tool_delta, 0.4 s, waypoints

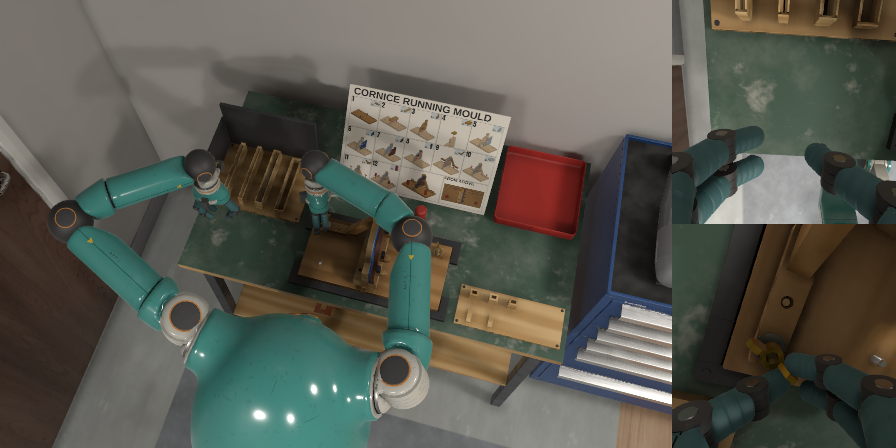R -99 1654 811, 0 98 -18, 13 -18 -98, 1, tips 0 -4 141, 12 9 143, -12 18 146. L -346 1541 787, 0 100 0, 96 0 -26, 28, tips 0 23 146, 12 -22 147, -12 -22 147. Base. Camera 1718, -3 90 44, 100 3 0

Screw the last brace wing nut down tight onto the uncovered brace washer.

R500499508500498509499t500501499i500497499m500501500 L500500499501501500501t500500500i500500500m500500500 B501500500
